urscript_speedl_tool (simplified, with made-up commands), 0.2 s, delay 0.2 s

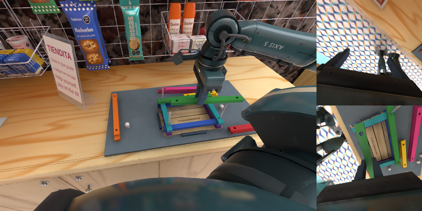R 135 303 328, 1 100 2, -5 -2 100, 19. L -566 138 11, 0 100 0, 83 0 56, 110. Base. Head -34 46. Camera 475, 0 71 70, 100 0 0

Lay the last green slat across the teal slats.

right: speedl(in_tool([0.004, 0.000, 0.000, 0.00, 0.00, 0.00]), a=5)
right: rq_move(255)
left: speedl(in_tool([0.000, 0.000, 0.000, 0.00, 0.00, 0.00]), a=5)
left: rq_move(0)
set_base([0.000, 0.000, 0.00])
set_head([0.00, 0.00])
